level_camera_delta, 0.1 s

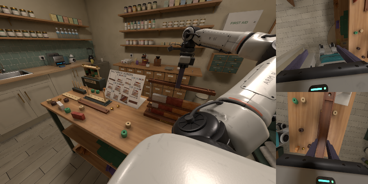R 243 228 509, -3 100 1, 45 0 89, 37. L -299 33 -33, 0 100 0, 46 0 89, 128. Base. Head -63 29. Camera 525, 0 48 88, 100 0 0

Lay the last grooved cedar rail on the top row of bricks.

R499503500500500500464 L500500500 B500500500
